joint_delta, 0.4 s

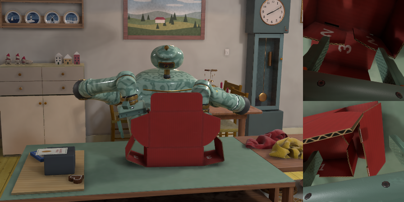R joints 123 42 -90 85 146 -112 86, 587 -199 136, 2 20 -98, -7 -98 -21, 110. L joints 105 14 -70 79 140 -141 27, 572 71 91, -1 -2 -100, -100 3 1, 76. Torso joints 167. Base. Camera 2117 -384 545, -97 16 -18, 16 99 1

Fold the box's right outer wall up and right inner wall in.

R416514505543401582465500 L485503502513480504499501 T499 B500500500
